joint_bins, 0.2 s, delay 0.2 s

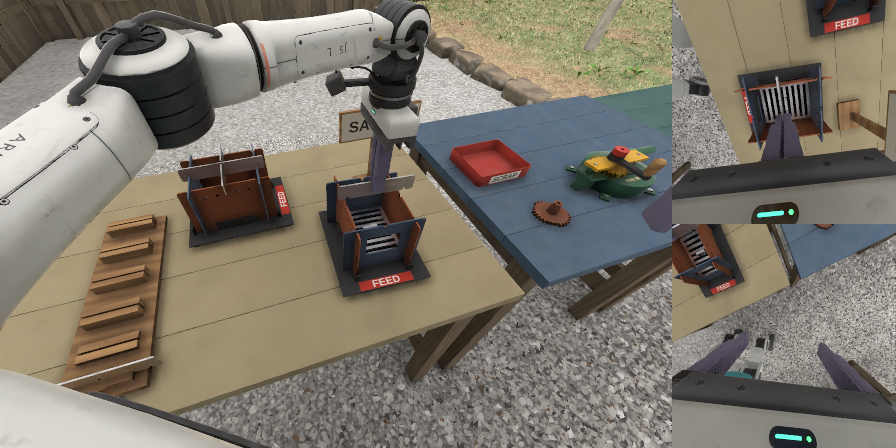R joints -22 134 41 104 -49 90 -142, 394 -286 1169, 0 0 -100, 0 -100 0, 128. L joints 96 5 -96 49 -82 91 -17, 589 55 988, 0 1 -100, 87 49 0, 3. Torso joints 386. Head 15 48. Camera 146 20 1353, 65 17 -74, 26 -97 0

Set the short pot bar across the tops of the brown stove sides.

128 128 128 128 128 128 128 255 128 128 128 128 128 128 127 0 128 128 128
